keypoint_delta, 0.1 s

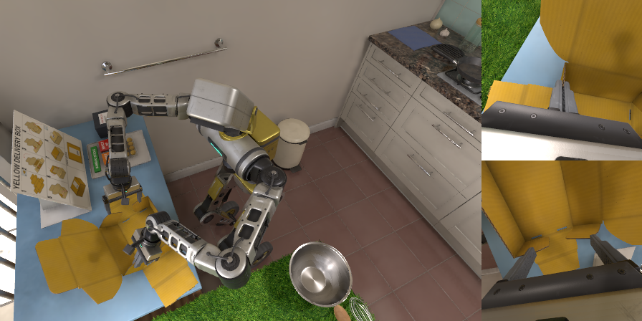R -419 954 497, -19 97 -14, -78 -23 -58, 105. L -328 977 287, -46 82 -36, -60 1 80, 2. Base. Camera 1057, 2 80 60, 100 -3 0

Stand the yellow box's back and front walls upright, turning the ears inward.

R493507495515497512506510504 L525517520475471478469471485 B500500500
